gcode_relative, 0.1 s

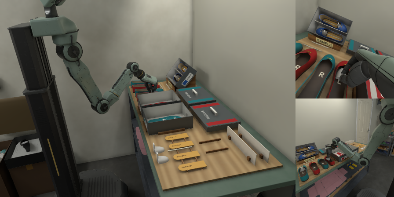R 563 280 83, 2 25 -97, 100 -8 0, 0, tips 20 45 148, 22 66 150, 8 53 78, -13 51 69. Base. Camera 333 -1349 767, 11 90 -41, 99 -15 -7

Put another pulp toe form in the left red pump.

G91 G1 X8.0 Y0.0 Z-1.5
